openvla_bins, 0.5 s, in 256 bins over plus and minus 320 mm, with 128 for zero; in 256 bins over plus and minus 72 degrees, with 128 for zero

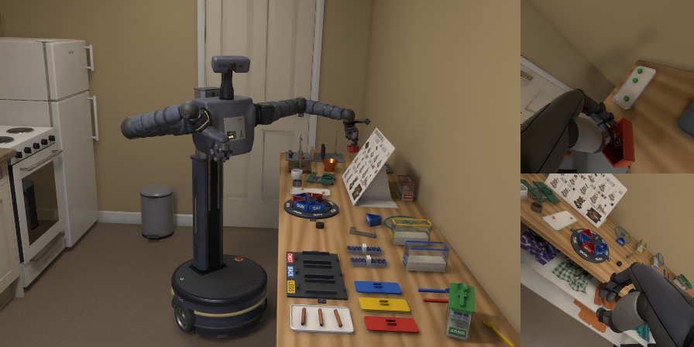R -156 -60 1914, 3 95 32, 100 -3 1, 15, tips 15 32 124, 23 62 126, 7 62 125, -10 40 66, -22 39 59. L 525 -157 2762, 0 94 35, -40 32 -86, 0, tips 15 -40 124, 24 -54 125, 6 -53 126, -9 -41 57, -21 -40 51. Base. Camera 744, 3 -96 -29

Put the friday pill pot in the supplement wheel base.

128 128 128 128 128 128 41 128 128 128 128 128 128 128 128 128 128 128 128 128 128 128 101 134 82 130 175 141 0 128 128 128 128 128 128 128 128 128 128 128 128 128 128 128 128 128 128
